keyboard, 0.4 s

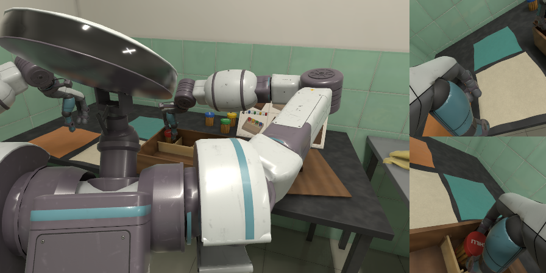R -140 462 1007, -4 99 10, -45 -11 89, 30, tips 21 23 153, 22 91 155, 9 56 79. L -474 376 878, 0 100 0, -11 0 -99, 48, tips 21 -24 153, 30 -92 154, 6 -92 154. Base. Camera 1334, 1 43 90, 100 -3 0

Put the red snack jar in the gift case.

R> f8 x15 index 0 0 1 middle 0 0 -1
